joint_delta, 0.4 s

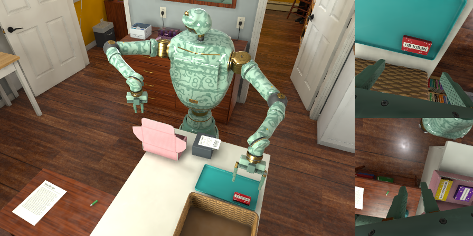R joints 113 52 -113 118 121 -91 65, 424 -236 178, 0 -1 -100, -43 90 0, 27. L joints 76 54 -71 69 93 -75 37, 629 438 121, 39 0 -92, -1 100 -1, 107. Torso joints 327. Base. Camera 1352 415 1088, -69 -30 -66, -40 92 -1

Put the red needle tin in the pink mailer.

L433450502413456600433494 B500500500
